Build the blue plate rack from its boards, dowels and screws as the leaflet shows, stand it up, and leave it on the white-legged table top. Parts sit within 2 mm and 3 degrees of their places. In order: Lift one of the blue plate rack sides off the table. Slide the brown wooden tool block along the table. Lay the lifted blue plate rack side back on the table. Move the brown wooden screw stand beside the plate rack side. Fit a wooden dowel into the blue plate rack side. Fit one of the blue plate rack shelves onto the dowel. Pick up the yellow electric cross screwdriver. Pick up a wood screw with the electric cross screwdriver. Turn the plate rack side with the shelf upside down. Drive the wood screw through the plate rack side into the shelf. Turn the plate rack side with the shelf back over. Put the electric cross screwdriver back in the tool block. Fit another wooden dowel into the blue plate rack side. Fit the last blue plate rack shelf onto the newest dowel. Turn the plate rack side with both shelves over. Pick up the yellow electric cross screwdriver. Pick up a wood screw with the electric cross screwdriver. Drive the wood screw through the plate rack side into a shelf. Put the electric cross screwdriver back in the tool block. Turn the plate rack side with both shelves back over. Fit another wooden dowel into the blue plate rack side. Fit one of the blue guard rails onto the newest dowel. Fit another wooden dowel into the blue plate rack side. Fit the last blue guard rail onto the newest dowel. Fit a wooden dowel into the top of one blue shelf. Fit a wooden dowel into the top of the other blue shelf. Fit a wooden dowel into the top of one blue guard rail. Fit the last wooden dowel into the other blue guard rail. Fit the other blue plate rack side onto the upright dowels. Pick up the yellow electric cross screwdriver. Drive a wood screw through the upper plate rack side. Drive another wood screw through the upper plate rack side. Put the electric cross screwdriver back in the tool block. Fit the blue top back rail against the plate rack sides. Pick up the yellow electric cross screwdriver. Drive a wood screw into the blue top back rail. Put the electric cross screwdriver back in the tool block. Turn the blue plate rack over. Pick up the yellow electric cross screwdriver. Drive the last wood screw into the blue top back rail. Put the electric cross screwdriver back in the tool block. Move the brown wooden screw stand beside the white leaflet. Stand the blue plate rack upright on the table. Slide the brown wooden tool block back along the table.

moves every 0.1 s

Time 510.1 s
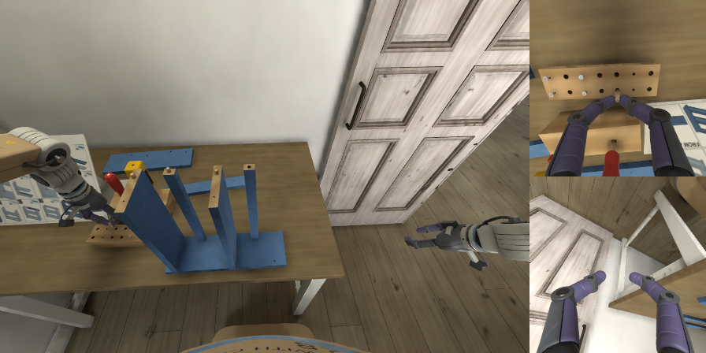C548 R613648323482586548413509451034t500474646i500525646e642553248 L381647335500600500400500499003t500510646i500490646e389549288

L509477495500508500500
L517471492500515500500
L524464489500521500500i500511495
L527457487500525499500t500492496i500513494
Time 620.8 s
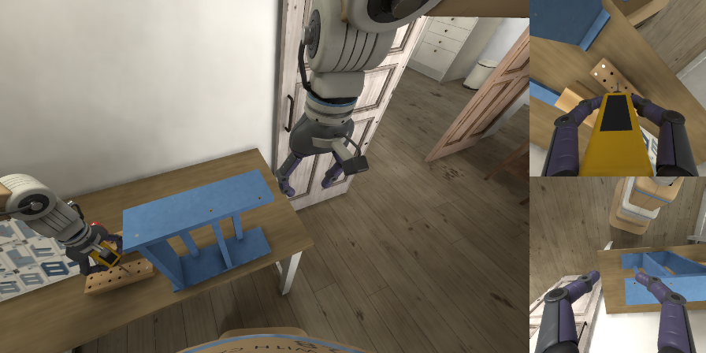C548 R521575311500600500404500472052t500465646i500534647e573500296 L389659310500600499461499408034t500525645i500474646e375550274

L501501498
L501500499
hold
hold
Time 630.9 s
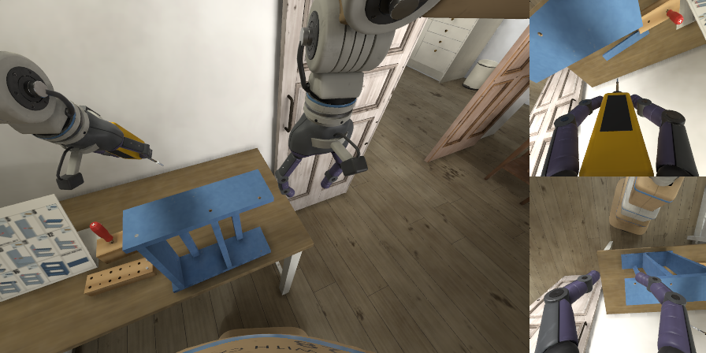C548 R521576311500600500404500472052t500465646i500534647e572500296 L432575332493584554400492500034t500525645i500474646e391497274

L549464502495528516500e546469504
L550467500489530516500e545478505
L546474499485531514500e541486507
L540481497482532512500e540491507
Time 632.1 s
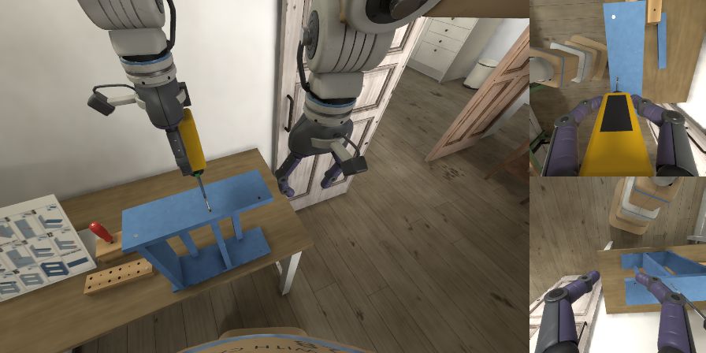C548 R521575311500600500404500472052t500465646i500534647e572500296 L465568321499600500462500593034t500525645i500474646e426488282

hold
hold
hold
hold
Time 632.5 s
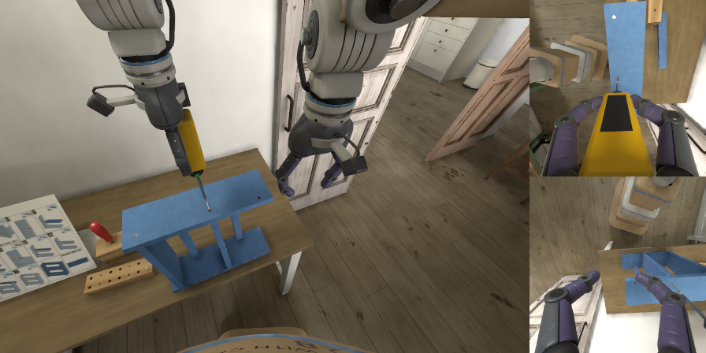C548 R521575311500600500404500472052t500465646i500534647e572500296 L465568321499600500462500593034t500525645i500474646e425488282

hold
L499499498
hold
hold
hold
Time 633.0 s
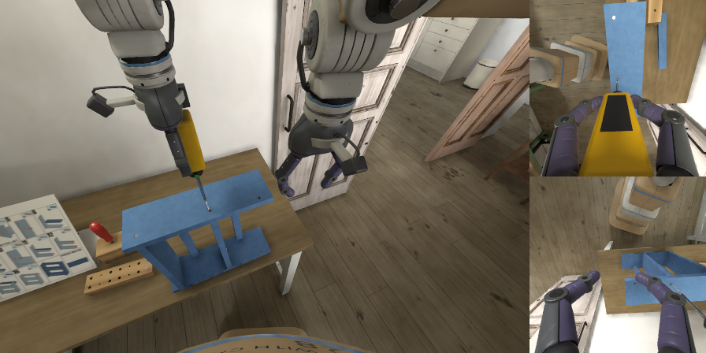C548 R521575311500600500404500472052t500465646i500534647e572500296 L464569321499600500462500593034t500525645i500474646e425489282

L501499499
L501500499
hold
hold
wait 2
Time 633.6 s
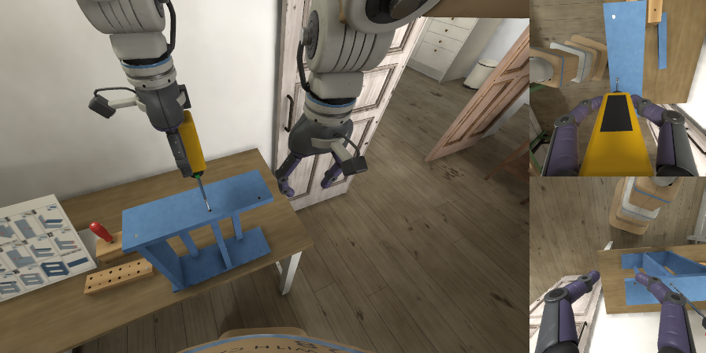C548 R521575311500600500404500472052t500465646i500534647e572500296 L465569322499600500462500593034t500525645i500474646e425489282

L500501498500500499500
L500503498
L500504498
L501504499
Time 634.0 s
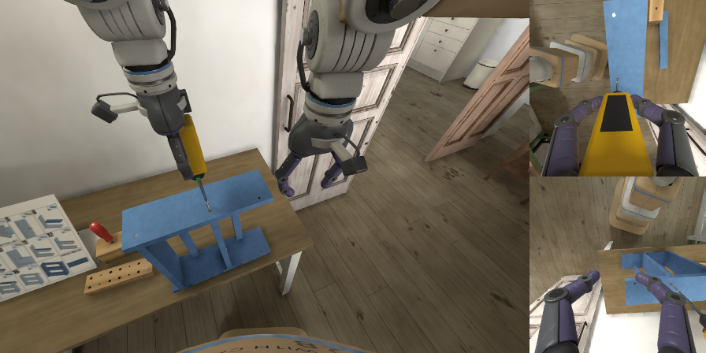C548 R521575311500600500404500472052t500465646i500534647e572500296 L465571322500600500462500592034t500525645i500474646e424490283

L501505499
L500505498
L500506497
L500506498
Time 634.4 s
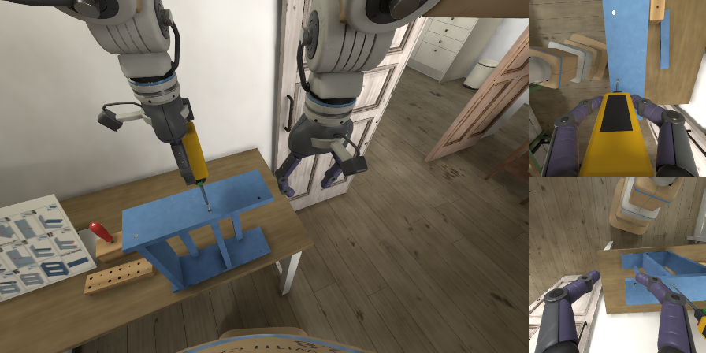C548 R521575311500600500404500472052t500465646i500534647e572500296 L465575322500600500462500593034t500525645i500474646e424492285

L500504499
L500502498
L500503498
L500505498
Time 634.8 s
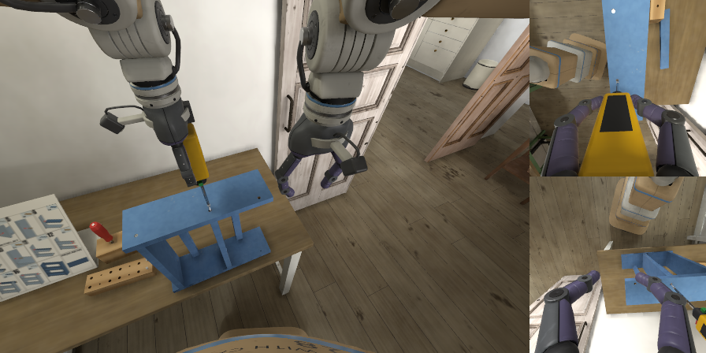C548 R521575311500600500404500472052t500465646i500534647e572500297 L465576322500600500462500592034t500525645i500474645e423492286

L500506498
L500507499
L500507499
Li500552469
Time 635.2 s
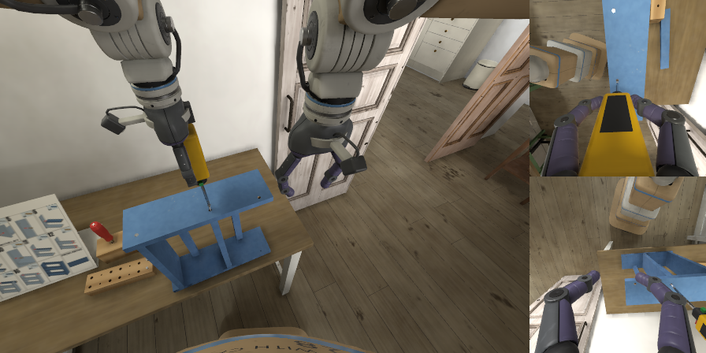C548 R521576312500600500404500472052t500465646i500534647e572500297 L465576322500600500462500592034t500525645i500474645e423493286

hold
hold
hold
hold
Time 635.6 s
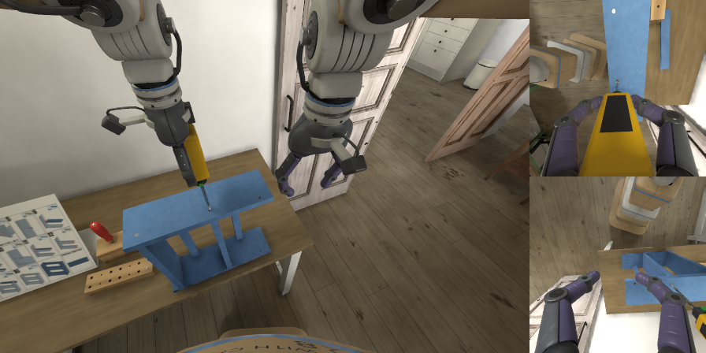C548 R521576312500600500404500472052t500465646i500534647e572500297 L465576322500600500461500592034t500525645i500474645e424493286

L500508498
L499510498
L499510498
hold
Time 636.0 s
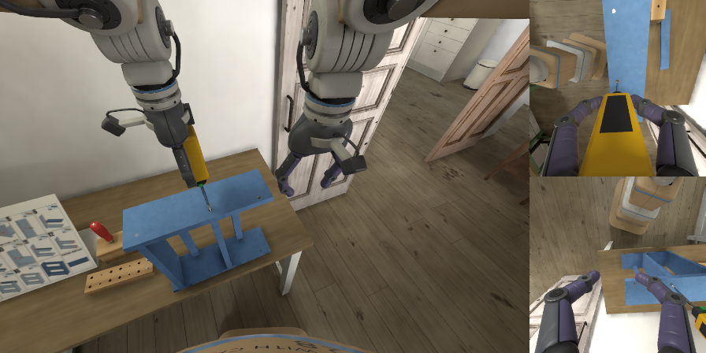C548 R521575312500600500404500472052t500465646i500534647e572500297 L464577322500600500461500592034t500525645i500474645e423493287

L500510498
hold
L500510498
hold
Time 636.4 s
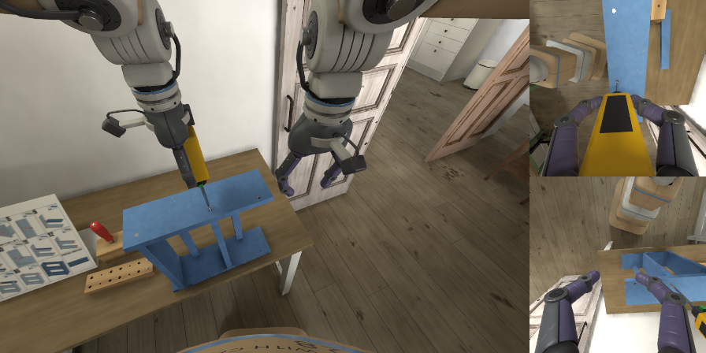C548 R521576312500600500404500472052t500465646i500534647e572500297 L464577322500600500461500592034t500525645i500474645e423493287

hold
L500510498
hold
hold
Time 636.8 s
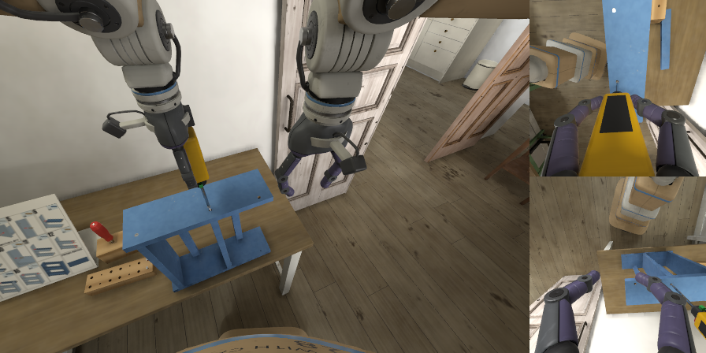C548 R521576312500600500404500472052t500465646i500534647e572500297 L464578322501600500461500592034t500525645i500474645e423494287

L500510498
hold
hold
L500510498
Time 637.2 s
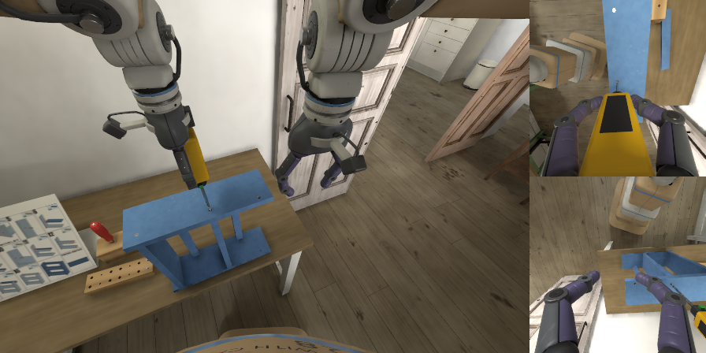C548 R521575312500600500404500472052t500465646i500534647e572500297 L464578322501600500461500592034t500525645i500474645e422494287

hold
hold
L500510498
hold
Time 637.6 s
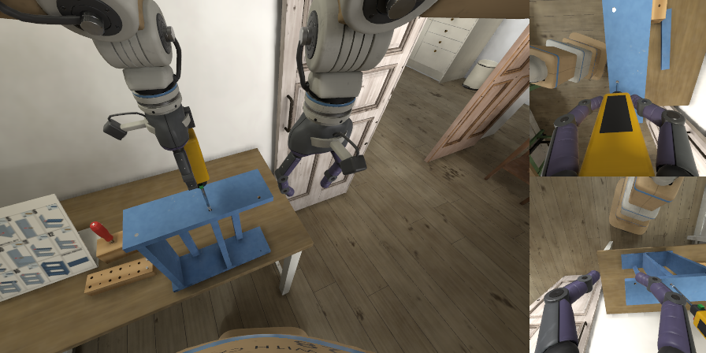C548 R521575312500600500404500472052t500465646i500534647e572500297 L464578322501600500461500592034t500525645i500474645e422494287

hold
L500510499
hold
hold
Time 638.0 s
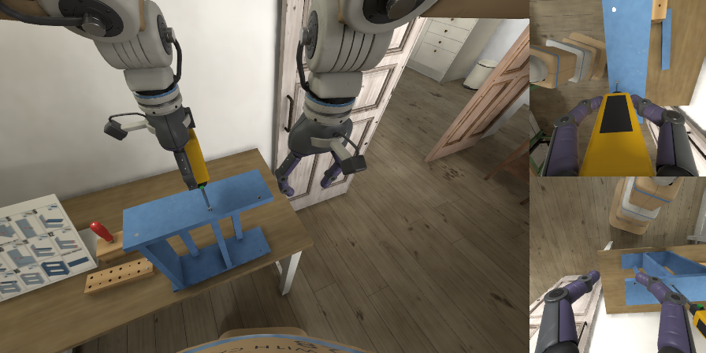C548 R521575312500600500404500472052t500465646i500534647e572500297 L464579322501600500461500592034t500525645i500474645e422494287

L501507498
L501504498
hold
L501504498
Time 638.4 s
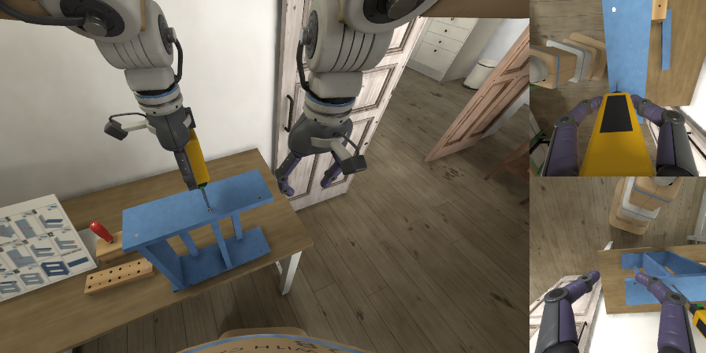C548 R521575312500600500404500472052t500465646i500534647e572500297 L464579322500600500461500592034t500525645i500474645e423494287

hold
hold
hold
hold
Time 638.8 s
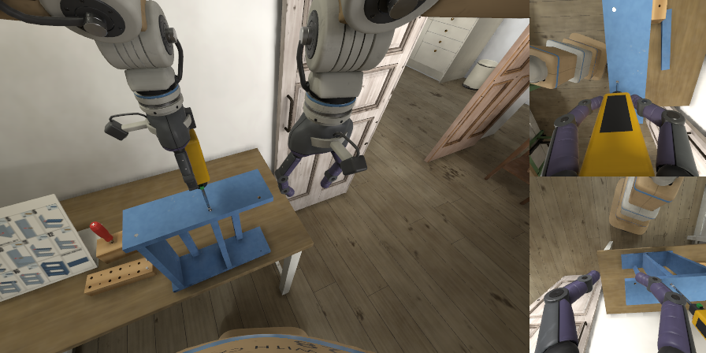C548 R521575311500600500404500472052t500465646i500534647e572500297 L464579322500600500461500592034t500525645i500474645e423494287

L500507498
L499510498
L499511498
hold
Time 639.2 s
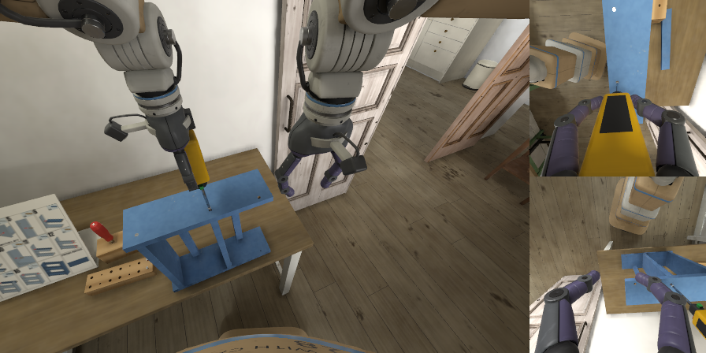C548 R521575312500600500404500472052t500465646i500534647e572500297 L464579322501600501461500592034t500525645i500474645e422494288

L500511499
hold
L500512498
hold
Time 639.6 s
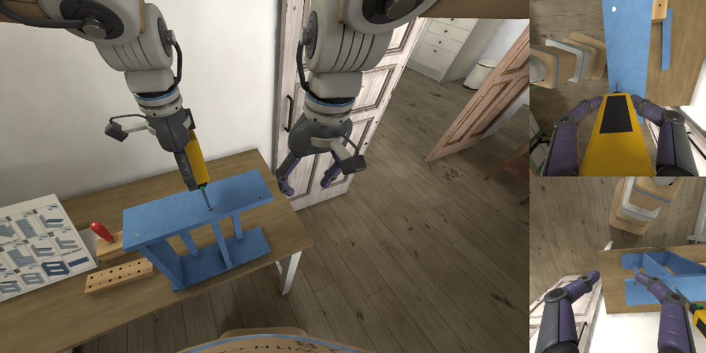C548 R521576312500600500404500472052t500465646i500534647e572500297 L464579323501600500461500592034t500524645i500474645e422495288

L500512498
hold
L500512498
hold
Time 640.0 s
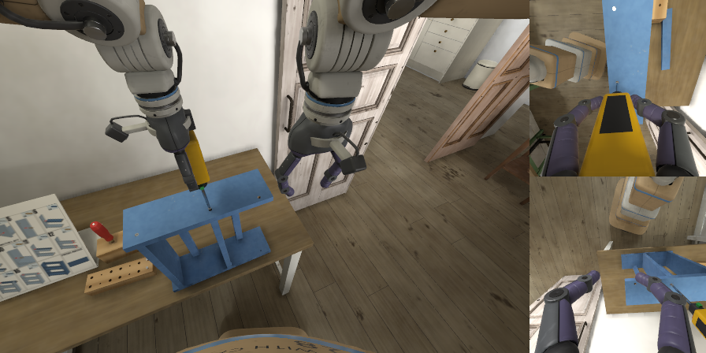C548 R521576312500600500404500472052t500465646i500534647e572500297 L464580323501600501461500592034t500524645i500474645e422495288

L500512498
L500512498
L500512498
L500512498
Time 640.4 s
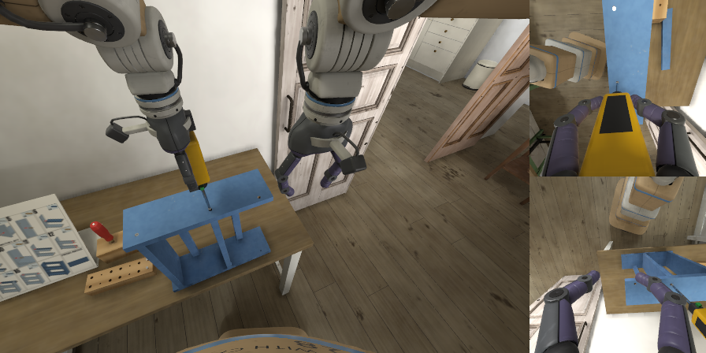C548 R521575312500600500404500472052t500465646i500534647e572500297 L464580323501600500460500592034t500524645i500474645e422495288

L500513498
hold
hold
L500513498
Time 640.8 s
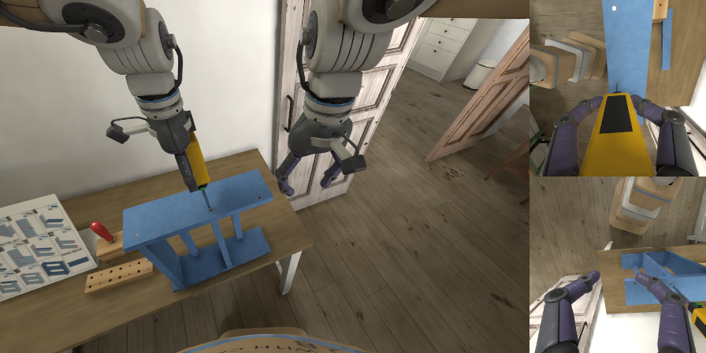C548 R521575312500600500404500472052t500465646i500534647e572500297 L464580323501600501460500592034t500524645i500474645e422495288

hold
L500513498
hold
L500513498
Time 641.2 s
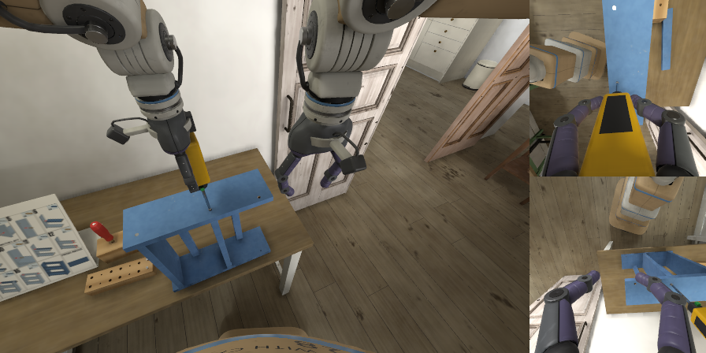C548 R521575312500600500404500472052t500465646i500534647e572500298 L464581323501600501460500592034t500524645i500473645e422495288

hold
L500514498
hold
hold
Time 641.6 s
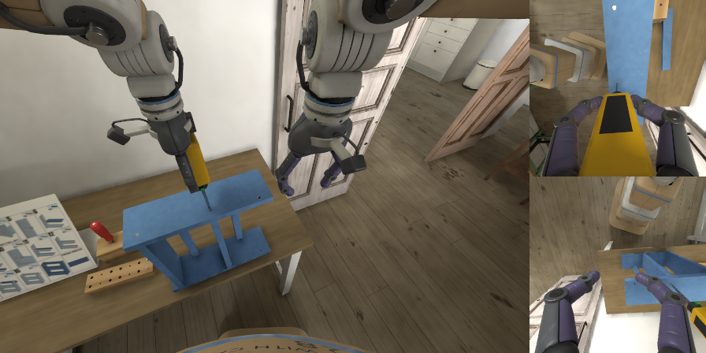C548 R521575312500600500404500472052t500465646i500534647e572500298 L464581323501600501460500592034t500524645i500474645e422496289

L500514498
hold
hold
hold
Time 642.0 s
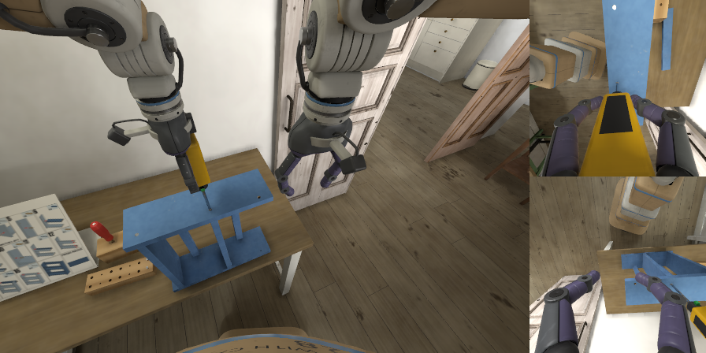C548 R521575312500600500404500472052t500465646i500534647e572500298 L464581323501600501460500592034t500524645i500473645e422496289

hold
hold
hold
hold
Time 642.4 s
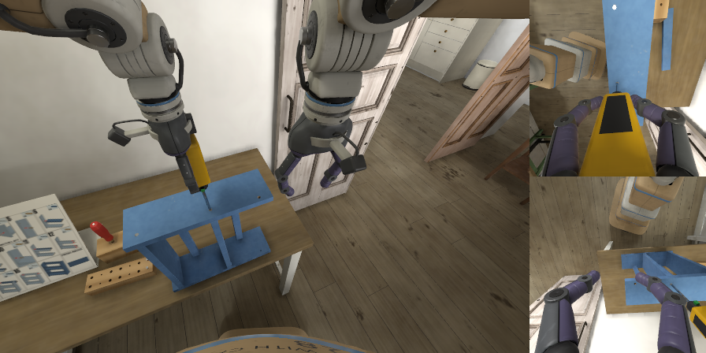C548 R521575312500600500404500472052t500465646i500534647e572500297 L464581323501600500460500592034t500524645i500473645e422496289

hold
hold
hold
hold
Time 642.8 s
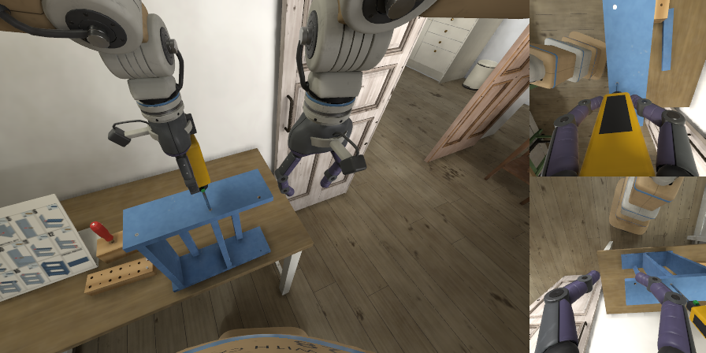C548 R521575312500600500404500472052t500465646i500534647e572500297 L464582322501600500459500591034t500524645i500473645e422496289

hold
hold
hold
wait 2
L501506499
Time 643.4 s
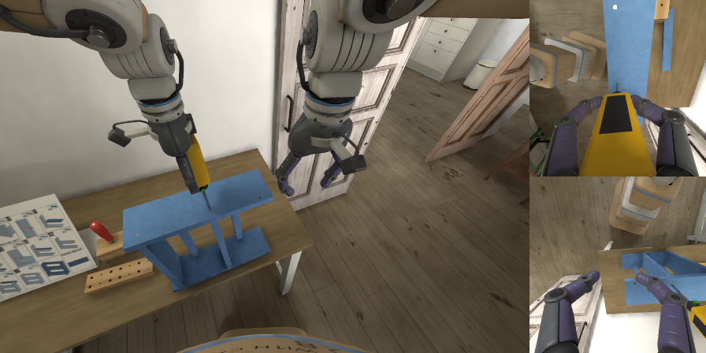C548 R521575312500600500404500472052t500465646i500534647e572500297 L464582322501600500459500591034t500524645i500474645e422496289

L501500499
L502494499
L502487498
L501478497
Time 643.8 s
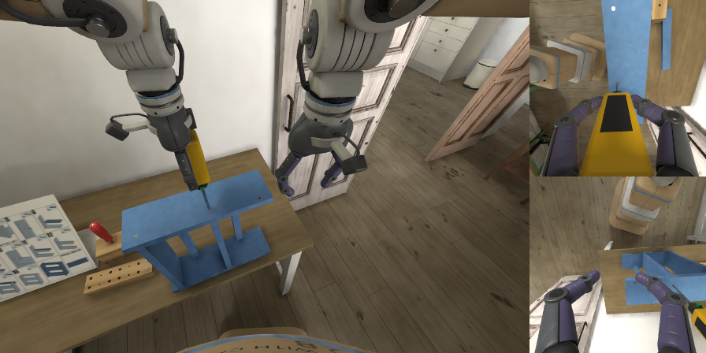C548 R521575311500600500404500472052t500465646i500534647e572500296 L465579322500600500461501592035t500525645i500474646e423494287

L500475496
L500483497
hold
hold
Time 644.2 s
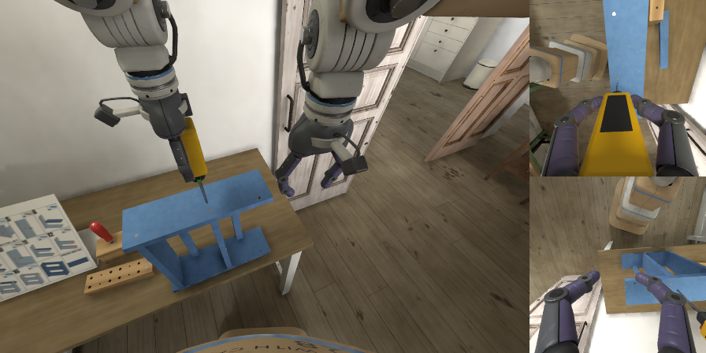C548 R521575311500600500404500472052t500465646i500534647e572500297 L465573322500600500462500592035t500525645i500474646e424491285

hold
hold
hold
L501498497
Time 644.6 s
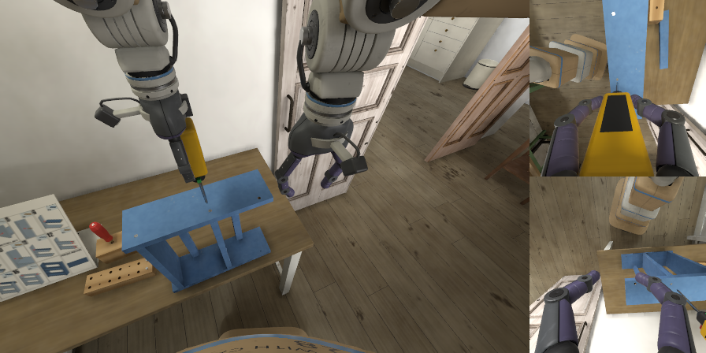C548 R521575311500600500404500472052t500465646i500534647e572500296 L465573322500600500462500593035t500525645i500474646e424491284

hold
L500498498
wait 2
B502501500
B510504500
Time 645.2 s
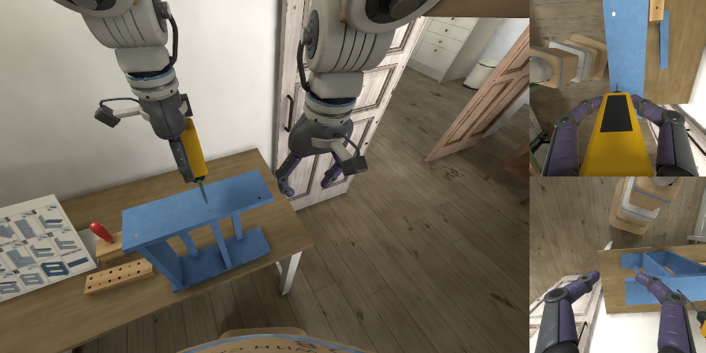C548 R521575311500600500404500472052t500465646i500534647e572500297 L465573322500600500462500593035t500525645i500474646e423491285

B519508501
B525511501
B527512501
B525511500
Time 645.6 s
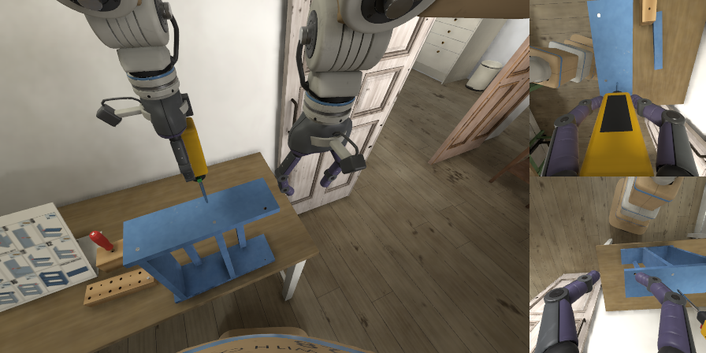C548 R521576312500600500404500472052t500465646i500534647e572500297 L465573322500600500462500593035t500525645i500474646e424492285

L500497495 B518507500
hold
hold
hold
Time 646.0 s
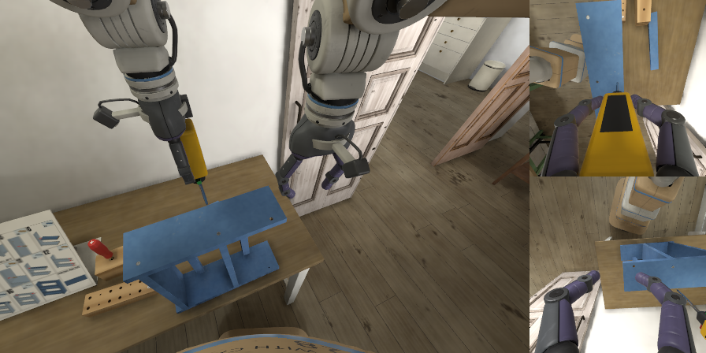C549 R521575310500600500404500472052t500465646i500534647e574500294 L465573320500600500462500593035t500525645i500474646e424491282

hold
hold
hold
hold
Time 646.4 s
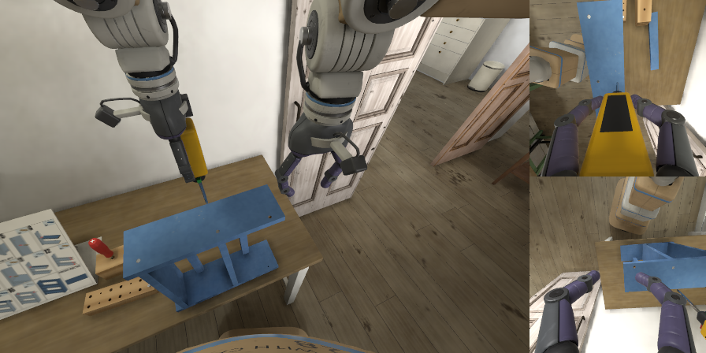C548 R521576311500600500404500472052t500465646i500534647e572500296 L465573322500600500462500592035t500525645i500474646e424491284

hold
hold
hold
L490495500500487500500
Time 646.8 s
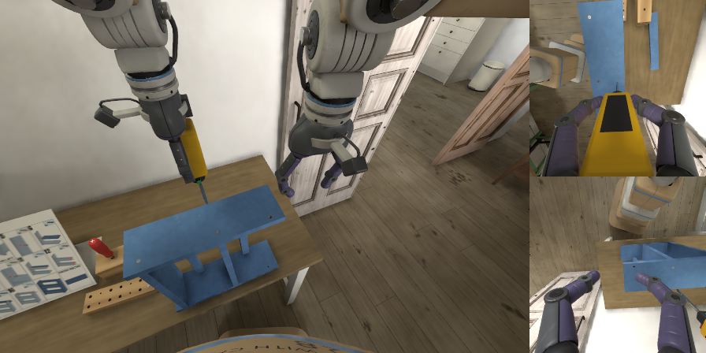C548 R521575311500600500404500472052t500465646i500534647e572500296 L465573321500600500462500593035t500525645i500474646e423491285

L478494502500472500500
L469499503500462500500e480501496
L463506502500455500500e475504497
L461515502500452500500e471513502
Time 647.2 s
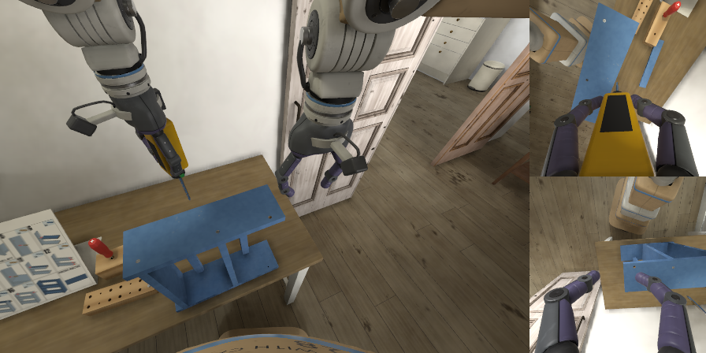C548 R521575311500600500404500472052t500465646i500534647e572500296 L452573323500600500420500560035t500525645i500474646e414492283

L461524502500451500500e470522506
L462533503500451500500e470527507
L462539503500451500500e471530506
L464543502500454500500e474532505
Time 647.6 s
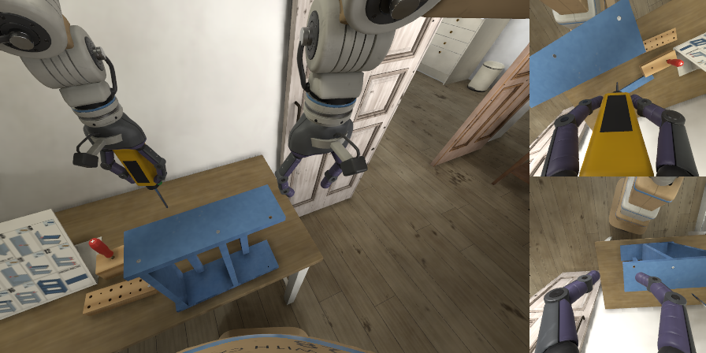C548 R521575311500600500404500472052t500465646i500534647e572500296 L436588325501600500400501491035t500525645i500474646e401503285

L466545502500455500500e477534505
L468546502500457500500e480534504
L468547502500458500500e482537503
L469548502500458501500
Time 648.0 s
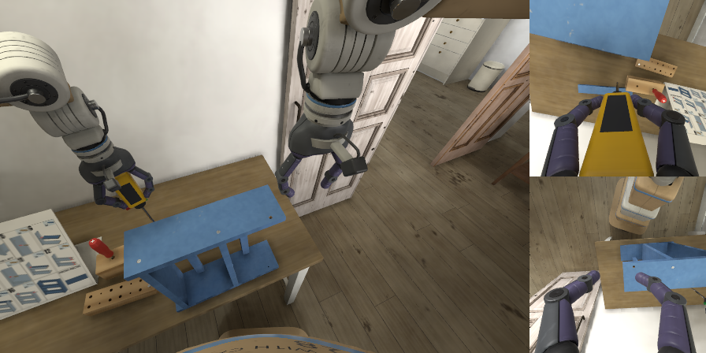C548 R521576311500600500404500472052t500465646i500534647e573500296 L421609327501600499426500433034t500525645i500474646e391518286

L469548502501459501500
L469547502501459500500
L468547503501458500500
L468545503501458501500
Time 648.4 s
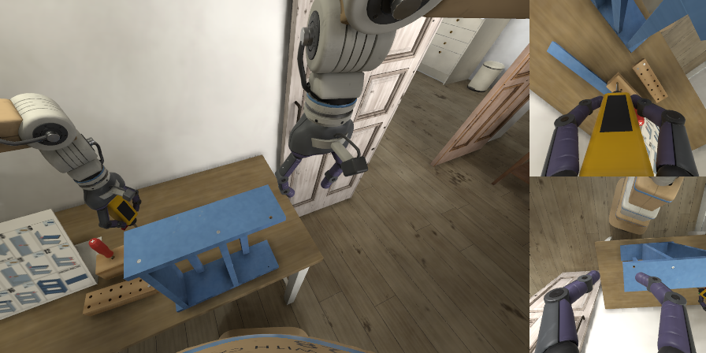C548 R521575311500600500404500472052t500465646i500534647e573500296 L407631328501600499480499402034t500525645i500474646e386534285

L468544503501458501500
L470538503501461500500
L476528502501468500500
L487513501501482501500
